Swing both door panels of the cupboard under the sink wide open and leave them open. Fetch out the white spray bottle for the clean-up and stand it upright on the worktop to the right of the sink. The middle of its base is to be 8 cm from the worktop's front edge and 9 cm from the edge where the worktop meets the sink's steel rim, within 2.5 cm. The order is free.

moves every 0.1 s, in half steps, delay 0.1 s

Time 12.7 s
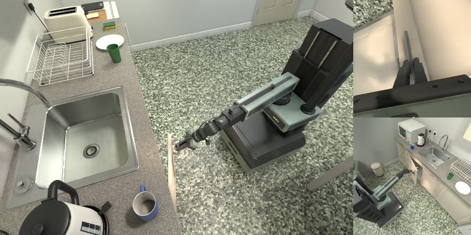C552 R496760392427568494509500400012e565714410

R559500497500508500500
R574500493500510500500
R588500488500512500500
R596500482500514500500
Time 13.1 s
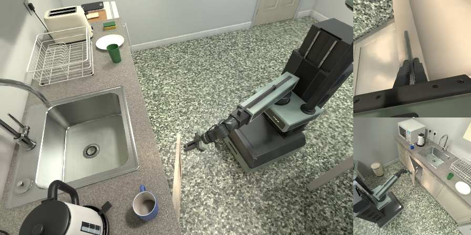C552 R512760391427568500500500400012e580714406

R601500477500514500500
R602500470500514500500
R601500465500514500500
R598502461500514498500
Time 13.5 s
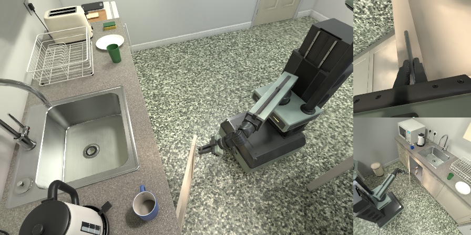C552 R534760385428568509488500401012e598714398

R597502457500512498500
R594502452498512500500
R592502446500512500500
R589502443500512498500
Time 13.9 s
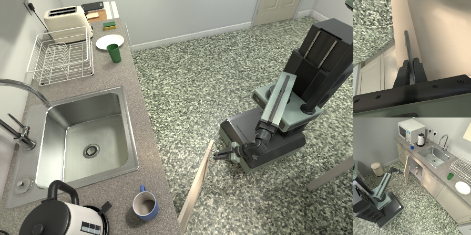C552 R555759375429568517477500403012e615714385

R587502439498510498500
R581502434498510498500
R580502430498510498500
R577502425498510498500
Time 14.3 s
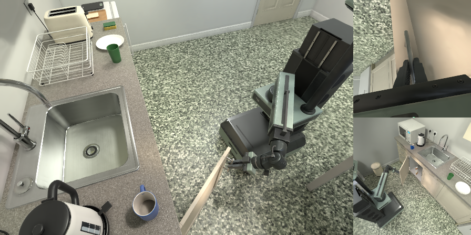C552 R573759361431568524468501405012e628714368

R572502422498510498500
R568502419498510498500
R565502415498508498500
R560502412498508498500
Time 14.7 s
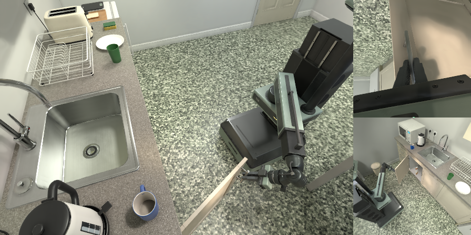C552 R589759344433568530459501409012e639714348

R555502409498508498500
R552502406498508498500
R548502403498508498500
R541502402498508498500
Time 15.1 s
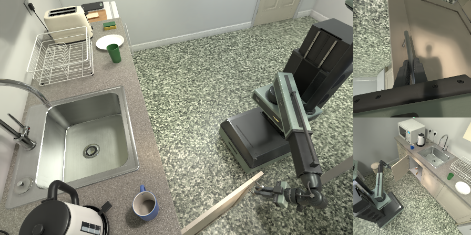C552 R601759324436568535452500412012e648714325

R537502403498508498500
R529502411498506498500
R523502421498506498500
R514502437
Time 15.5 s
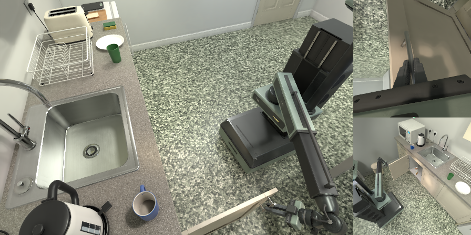C552 R609759305438568539446500416012e652714304

R508502455498502498500
R504502472
R501502485498498500518
hold
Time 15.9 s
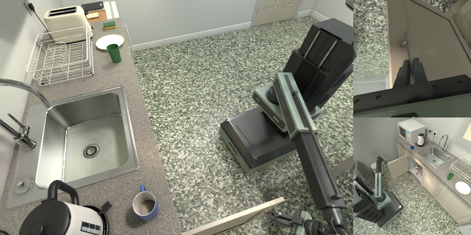C552 R610759299439569540445501416012e653714297

R497502497
hold
hold
R500500500500500500500
